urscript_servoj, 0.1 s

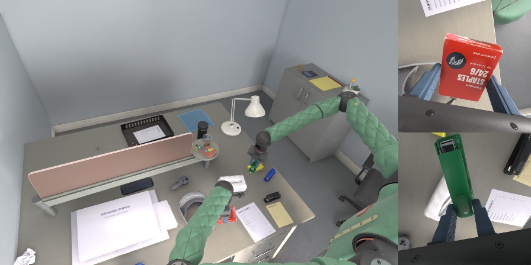R joints 94 47 -115 113 86 -65 -35, 691 -187 218, -2 8 -100, -98 -17 0, 27. L joints 94 51 -116 122 89 -65 113, 599 190 218, -13 -12 -98, -71 71 0, 70. Torso joints 794. Base. Camera 301 786 1345, 49 -55 -68, -70 -71 7
servoj([1.6399, 0.8183, -2.0016, 1.9672, 1.5073, -1.1318, -0.6046]) # right
rq_move(193) # right
servoj([1.6445, 0.8959, -2.0324, 2.1238, 1.5568, -1.1288, 1.9704]) # left
rq_move(93) # left
set_torso([0.794])
set_base([0.000, 0.000, 0.0000])

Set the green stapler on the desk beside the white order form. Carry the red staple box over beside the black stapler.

servoj([1.6401, 0.8160, -2.0017, 1.9652, 1.5079, -1.1333, -0.6044]) # right
rq_move(214) # right
servoj([1.6438, 0.8964, -2.0323, 2.1218, 1.5581, -1.1282, 1.9676]) # left
rq_move(104) # left
set_base([-0.015, -0.042, 0.0116])
